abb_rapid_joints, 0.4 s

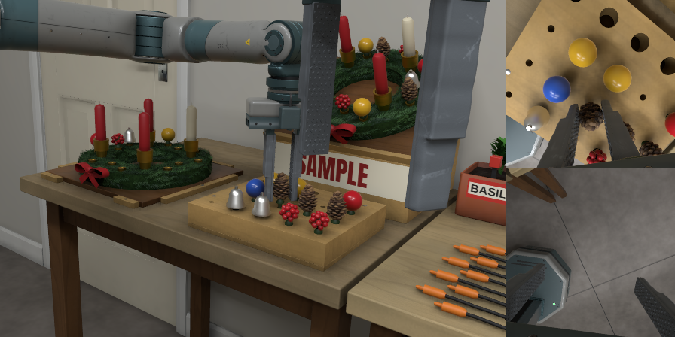R joints -19 125 25 120 -60 76 -140, 457 -394 268, 0 0 -100, 0 -100 0, 128. L joints 85 25 -86 92 -95 92 -37, 636 95 74, 0 0 -100, 97 -24 0, 31. Torso joints 617. Base. Camera 244 -697 358, 38 89 -26, 92 -38 4
T_ROB_R: MoveAbsJ [-19.0,124.5,25.3,120.3,-60.2,76.2,-139.9], vmax, fine, tool0;
T_ROB_R: g_MoveTo 128.0;
T_ROB_L: MoveAbsJ [84.5,25.4,-86.0,92.4,-94.9,91.5,-36.9], vmax, fine, tool0;
T_ROB_L: g_MoveTo 31.3;
Set_torso [617.3];
Set_base [0.0,0.0,0.0];

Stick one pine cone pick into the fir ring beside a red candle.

T_ROB_L: MoveAbsJ [89.3,26.3,-83.4,93.6,-90.3,96.2,-36.3], vmax, fine, tool0;
T_ROB_L: g_MoveTo 21.3;
Set_base [0.0,0.1,0.0];
